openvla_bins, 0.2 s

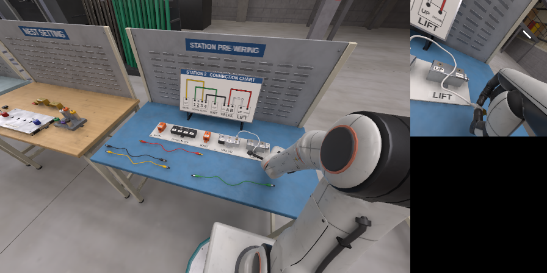R 375 155 842, 10 54 84, 67 -66 34, 0, tips 24 51 154, 26 79 156, 9 64 89, -14 60 80, -31 60 72. Base. Camera 780, 0 -69 -72

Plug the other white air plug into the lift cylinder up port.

117 142 134 112 132 138 0 128 128 128 128 128 128 128 128 128 128 128 128 128 128 128 128 128 128
